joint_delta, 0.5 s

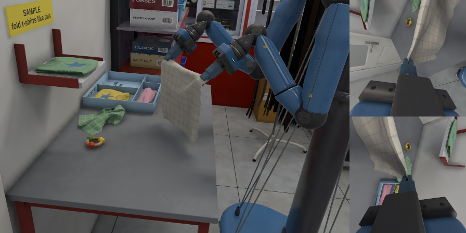R joints -5 9 124 22 -90 -112, 564 -85 1110, 60 44 -67, 54 39 74, 2. L joints -42 -7 143 -44 -104 -41, 416 120 1110, 69 29 -66, -54 -40 -74, 2. Torso joints 756. Base. Camera 457 1141 1443, 5 -90 -43, -99 -8 7

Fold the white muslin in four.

R500500500500500500498 L500500500500500500498 B500500500
